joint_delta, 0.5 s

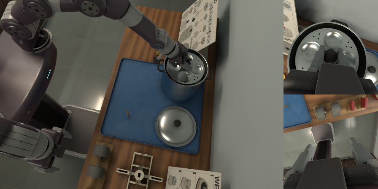R joints 2 -4 22 123 0 39 -2, 334 -195 341, 0 0 -100, 0 -100 0, 94. L joints 11 51 23 63 -6 0 6, 700 309 226, 67 13 -74, 19 -98 0, 33. Torso joints 831. Base. Camera 606 -194 971, -10 37 -92, 97 24 0

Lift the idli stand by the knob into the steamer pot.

R500514472518500496499500 L497469614405454512548467 B500500500
